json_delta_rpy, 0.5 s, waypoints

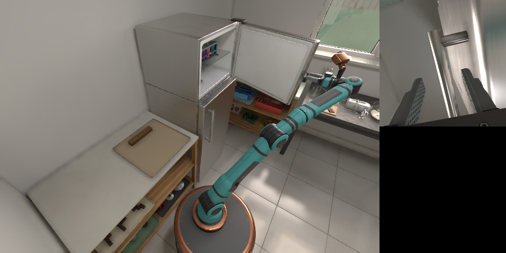R 95 -842 1284, 99 8 -10, -8 100 0, 50. Base. Camera -299 444 1835, 59 -45 -67, -61 -80 0

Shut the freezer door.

{"arm": {"position": {"x": 61.8, "y": 5.2, "z": -5.3}, "rotation": {"roll": -0.2, "pitch": 0.4, "yaw": 2.3}}}
